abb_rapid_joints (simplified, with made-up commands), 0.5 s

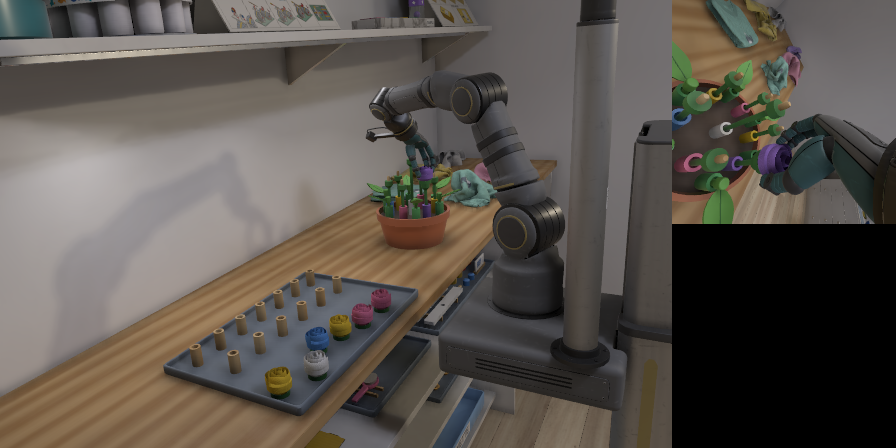R joints 22 19 -7 81 -38 81 72, 390 -295 206, -26 4 -97, -15 -99 0, 41, tips 13 11 104, 21 64 105, 5 65 105. Torso joints 538. Base. Camera -167 1029 524, 51 -81 -30, -85 -51 -8
MoveAbsJ [21.6,19.5,-7.1,81.2,-37.6,81.3,71.8], v10, fine, tool0;
g_MoveTo 40.8;
Set_thumb [13.2,11.1,104.5];
Set_index [20.7,64.4,105.3];
Set_middle [5.4,64.5,105.1];
Set_torso [538.0];
Set_base [0.0,0.0,0.0];

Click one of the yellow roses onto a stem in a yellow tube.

MoveAbsJ [21.5,19.1,-7.1,77.1,-37.3,84.7,68.8], v40, fine, tool0;
g_MoveTo 54.3;
Set_thumb [13.2,5.5,104.5];
Set_index [20.8,72.3,105.3];
Set_middle [5.4,71.8,105.1];
Set_base [0.0,0.1,0.0];
